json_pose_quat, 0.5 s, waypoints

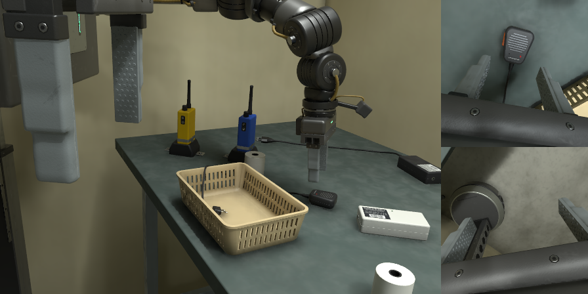R 396 -490 309, 0 0 -100, 0 -100 0, 110. L 643 57 75, 9 -3 -100, -36 -93 0, 62. Base. Camera 496 -737 387, -7 94 -33, 99 9 4
{"right": {"position": [0.396, -0.490, 0.309], "rotation": [0.000, -1.000, 0.000, 0.000], "gripper": 0.110}, "left": {"position": [0.643, 0.057, 0.075], "rotation": [0.007, 0.982, -0.185, 0.047], "gripper": 0.062}, "base": [0.000, 0.000, 0.000]}

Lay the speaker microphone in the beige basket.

{"left": {"position": [0.645, 0.056, 0.020], "rotation": [0.009, 0.980, -0.190, 0.057]}}
